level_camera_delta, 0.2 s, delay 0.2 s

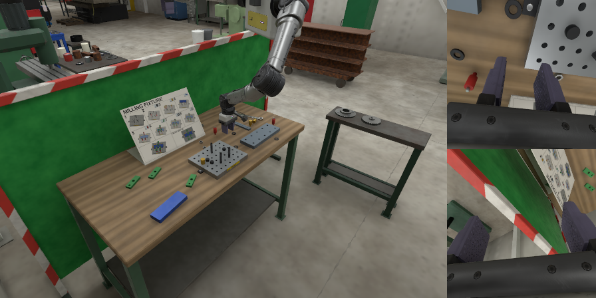R -278 187 1495, 0 100 0, 37 0 -93, 94. L 20 748 1275, 0 100 0, -67 0 -74, 38. Base. Camera 1739, 0 57 82, 100 1 0

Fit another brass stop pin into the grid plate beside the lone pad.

L556510585500500500500 B500500500
